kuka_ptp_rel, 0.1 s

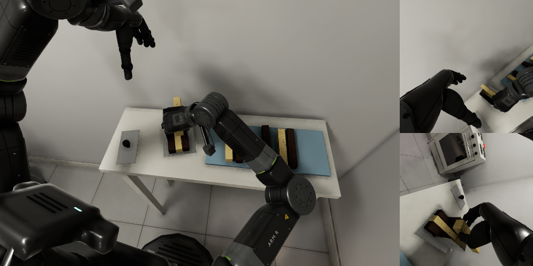R joints 86 29 -54 103 93 -74 -55, 492 -3 151, 48 22 -85, -40 92 1, 20, tips 16 29 124, 25 64 126, 6 64 125, -10 43 56, -22 42 51. L joints 144 12 -78 65 92 -106 54, 474 36 441, 0 0 -100, -100 0 0, 96, tips 15 12 123, 21 -106 124, 4 -106 125, -13 -107 122, -28 -104 102. Torso joints 205. Base. Camera 115 -240 742, 52 22 -83, 28 -96 -8

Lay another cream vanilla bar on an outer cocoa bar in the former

R: PTP_REL {A1 -1.99, A2 0.49, A3 -0.84, A4 0.44, A5 -1.14, A6 1.45, A7 -0.99}
R: GRIP(5.2)
L: PTP_REL {A1 -0.29, A2 0.16, A3 -0.06, A4 0.39, A5 -0.02, A6 0.15, A7 0.20}
SET_torso({t1 1.6})
